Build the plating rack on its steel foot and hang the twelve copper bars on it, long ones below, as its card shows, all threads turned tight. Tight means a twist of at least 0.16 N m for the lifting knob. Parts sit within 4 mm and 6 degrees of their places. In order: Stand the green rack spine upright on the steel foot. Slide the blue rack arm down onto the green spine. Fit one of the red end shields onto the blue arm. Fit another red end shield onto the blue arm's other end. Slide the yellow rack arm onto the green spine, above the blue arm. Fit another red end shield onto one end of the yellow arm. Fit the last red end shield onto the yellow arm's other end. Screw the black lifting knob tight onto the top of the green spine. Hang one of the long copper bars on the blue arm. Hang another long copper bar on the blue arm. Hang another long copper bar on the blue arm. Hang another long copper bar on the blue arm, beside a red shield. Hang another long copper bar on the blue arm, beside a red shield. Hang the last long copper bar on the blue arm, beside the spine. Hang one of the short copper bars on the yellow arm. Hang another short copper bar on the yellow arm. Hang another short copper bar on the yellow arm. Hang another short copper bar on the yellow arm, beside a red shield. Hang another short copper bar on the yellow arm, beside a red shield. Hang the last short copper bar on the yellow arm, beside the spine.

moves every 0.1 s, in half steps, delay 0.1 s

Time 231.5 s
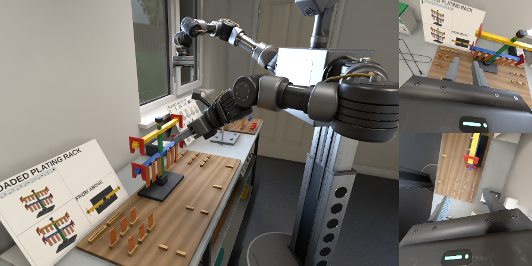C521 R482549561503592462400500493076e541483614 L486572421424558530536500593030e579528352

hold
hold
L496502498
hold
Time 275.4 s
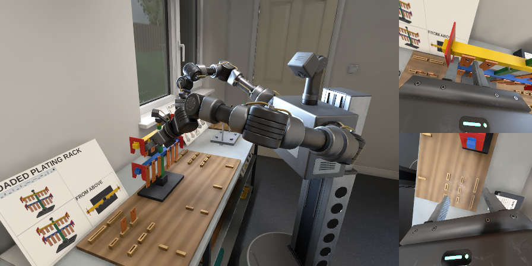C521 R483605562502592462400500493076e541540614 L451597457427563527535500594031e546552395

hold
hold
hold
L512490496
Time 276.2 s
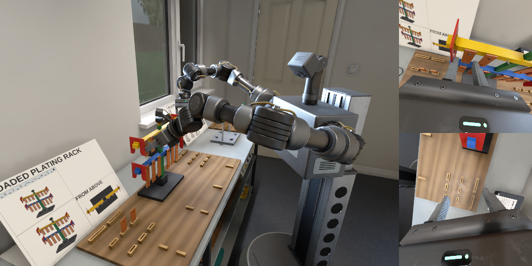C521 R484605562502592461400499493076e541540614 L456597454427562527535500594031e548552391

L502592440502500502500e516558446
L496602440502502504500e516566448
L496598440e516566454
L496598438502502504500e518568456
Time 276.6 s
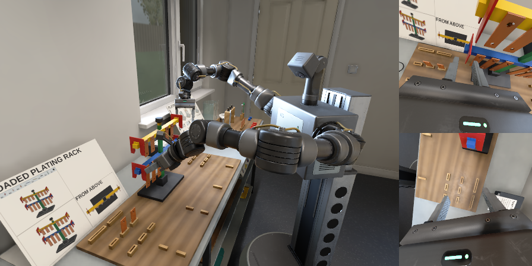C521 R483605562502592462400500493076e541540614 L456615442426561529536500593031e551562380

L492596438
L488594440502500504500
L488586444
L488572450502500504500
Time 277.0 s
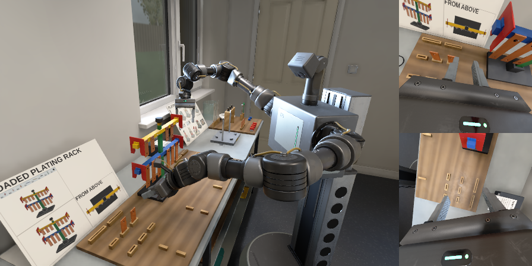C521 R483605562502592462400499493076e541540614 L454634430425559529536500593031e554576373

L490558460
L492542470500502502500
L494528482
L496514490
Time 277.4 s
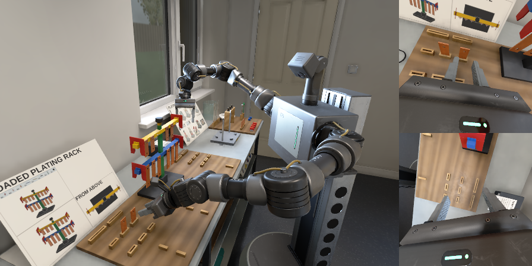C521 R483605562502592462400499493076e541540614 L452644423424557530537500593031e556585370

L500506498
hold
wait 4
L488510504500500500509e490504512
L472520510e476510528
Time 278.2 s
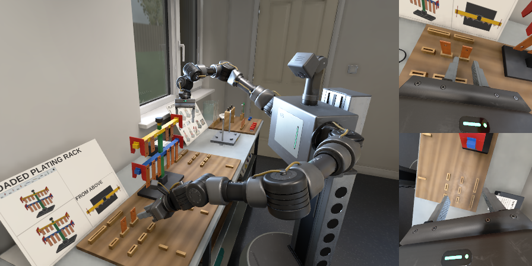C521 R483605562502592462400500493076e541540614 L452646422424557530537500593031e556586370

L458532516e466520542
L454536518500498502500e468526544
L462530516
L474518510
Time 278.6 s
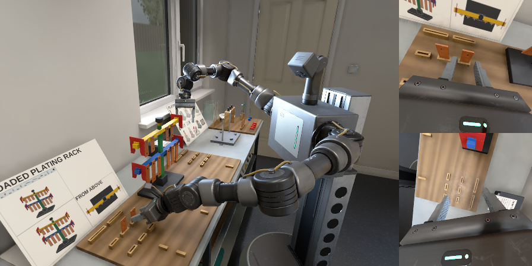C521 R483605562502592462400499493076e541540614 L445651425424557531537500593040e551589377

L488508504500500500500
hold
hold
hold
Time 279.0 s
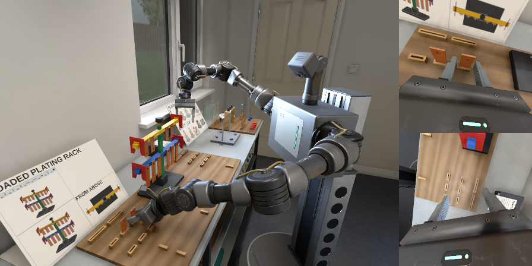C521 R483605562502592462400499493076e541540614 L442653426424557530537500593040e549592381

L500500500500500500460
hold
hold
hold
hold
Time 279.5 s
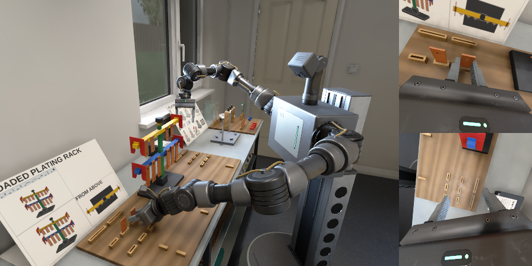C521 R483605562502592462400500493076e541540614 L442653426424557530537500593025e548592381

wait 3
L500482500
L502460502
L512432514500500498500
L528420534498500496500
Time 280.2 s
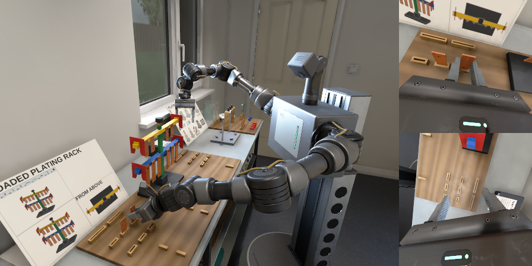C521 R483606562502592462400500493076e541540614 L442649427424557530537500593024e549590380

L548428562498500494500e502438496
L563446582496500492500
L569460593496500490500
L565460596496500490500
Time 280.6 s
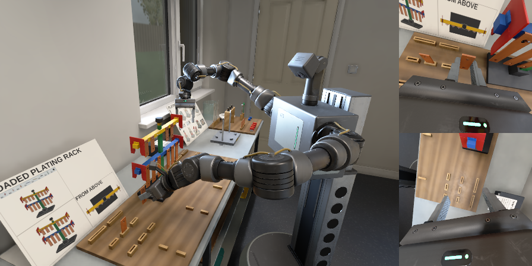C521 R484605562502592462400500493076e541540614 L452636439426561529537500593024e549579379

L563458598496500490500e476450544
L561456600496500488500e474442556
L557452602496500488500e473440568
L553450602496500488500e473440578
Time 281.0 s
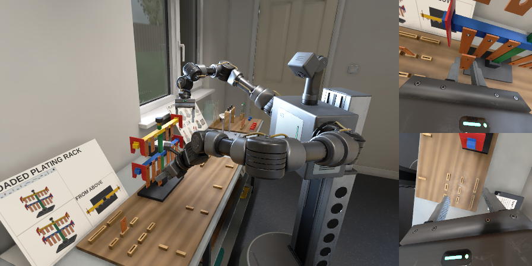C521 R483605562502592462400500493076e541540614 L464628458430566527536500593024e546570386

L549448602496500488500e475440586
L545446602496498488500e479438594
L541444602496498488500e485438600
L535438604496500490500
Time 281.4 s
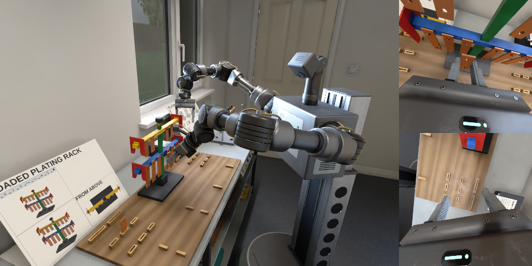C521 R483605562502592462400500493076e541540614 L473618477435572525536499593024e541558402

L531438602494500490500
L529436602496500490500
L525436598496500488500
L521438592496500490500
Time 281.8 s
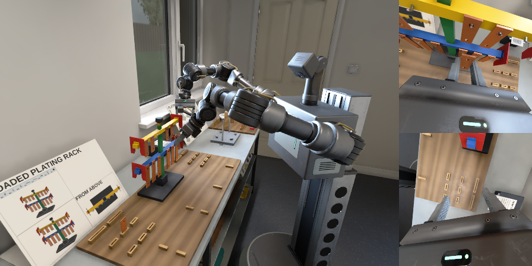C521 R483605562502592462400500493076e541540614 L478607495440577523536500593024e540547422

L519446580496500492500e521456596
L515456566498498494500
L510468546498500496500
L506478530500500496500
